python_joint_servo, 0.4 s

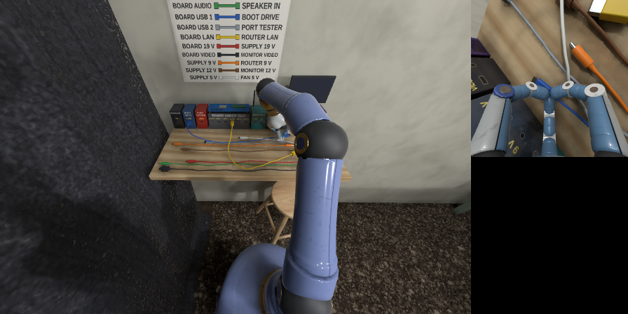R joints 9 33 23 68 -40 82 -87, 614 -71 3, 10 -45 -89, -20 87 -46, 5, tips 0 -10 130, 10 5 131, -9 5 131. Torso joints 262. Base. Head 0 44. Camera 21 151 440, 72 0 -69, 0 -100 0
arm.servo_j([0.161, 0.569, 0.399, 1.184, -0.693, 1.435, -1.522])
arm.gripper.move(0.005)
arm.move_thumb(0.000, -0.010, 0.130)
arm.move_index(0.010, 0.005, 0.131)
arm.move_middle(-0.009, 0.005, 0.131)
torso.move(0.262)
base.move(0.000, 0.000, 0.000)
head.move(-0.001, 0.767)

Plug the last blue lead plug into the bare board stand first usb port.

arm.servo_j([0.115, 0.555, 0.365, 1.244, -0.784, 1.402, -1.458])
arm.gripper.move(0.001)
arm.move_thumb(0.000, -0.002, 0.126)
arm.move_index(-0.003, -0.002, 0.122)
arm.move_middle(0.003, -0.001, 0.122)
